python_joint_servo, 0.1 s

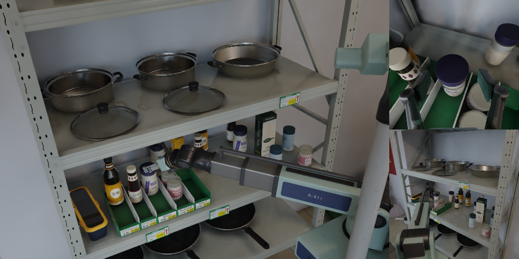R joints -43 94 94 93 -26 -40 31, 702 515 164, 78 33 -52, 39 -92 0, 77. Torso joints 628. Base. Camera -533 889 1075, 78 -36 -51, -44 -89 -5
arm.servo_j([-0.747, 1.640, 0.094, 0.093, -0.462, -0.702, 0.547])
arm.gripper.move(0.077)
torso.move(0.628)
base.move(0.000, 0.000, 0.000)

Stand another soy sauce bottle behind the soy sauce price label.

arm.servo_j([-0.742, 1.644, 0.094, 0.093, -0.641, -0.714, 0.742])
